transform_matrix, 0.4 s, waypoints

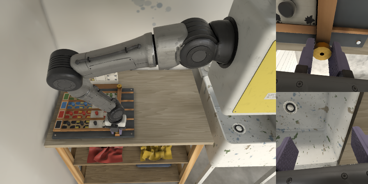R 221 -185 1028, -2 13 -99, -24 96 13, 94. L 130 483 873, 0 0 -100, -10 -99 0, 28. Base. Camera -408 394 1743, 67 -2 -74, -2 -100 0
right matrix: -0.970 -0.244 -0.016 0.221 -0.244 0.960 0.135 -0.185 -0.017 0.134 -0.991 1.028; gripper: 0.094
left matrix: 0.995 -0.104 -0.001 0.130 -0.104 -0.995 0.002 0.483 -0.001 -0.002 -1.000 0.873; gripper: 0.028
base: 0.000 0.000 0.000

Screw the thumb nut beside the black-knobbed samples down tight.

right matrix: -0.970 -0.244 -0.016 0.221 -0.244 0.960 0.135 -0.185 -0.018 0.135 -0.991 1.028
left matrix: 0.960 -0.280 -0.002 0.130 -0.280 -0.960 -0.006 0.484 0.000 0.006 -1.000 0.873; gripper: 0.043
